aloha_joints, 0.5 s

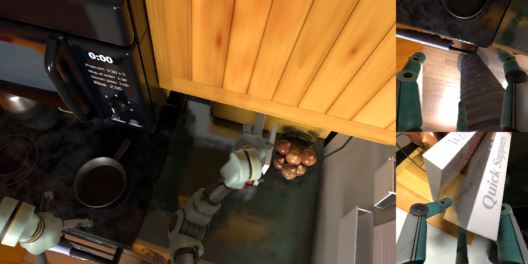R joints 53 18 49 102 19 -124 -78, 467 -677 209, 44 -56 -70, 70 70 -12, 45, tips 0 -30 147, 27 15 147, -26 15 147. L joints 102 7 -82 91 -120 123 -46, 451 -44 257, 0 0 -100, 0 -100 0, 142, tips 0 82 147, 71 -41 147, -71 -41 147. Torso joints 454. Camera 186 -301 1089, 39 -23 -89, -48 -88 1
[1.785, 0.114, -1.434, 1.585, -2.097, 2.140, -0.809, 1.00, 0.000, 0.082, 0.147, 0.071, -0.041, 0.147, -0.071, -0.041, 0.147, 0.923, 0.319, 0.860, 1.787, 0.326, -2.157, -1.363, 0.32, 0.000, -0.030, 0.147, 0.027, 0.015, 0.147, -0.026, 0.015, 0.147, 0.454]

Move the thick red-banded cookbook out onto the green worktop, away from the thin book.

[1.785, 0.115, -1.434, 1.587, -2.096, 2.140, -0.808, 1.00, 0.000, 0.082, 0.147, 0.071, -0.041, 0.147, -0.071, -0.041, 0.147, 0.922, 0.318, 0.861, 1.787, 0.326, -2.157, -1.363, 0.14, 0.000, -0.017, 0.146, 0.016, 0.009, 0.147, -0.015, 0.009, 0.146, 0.454]
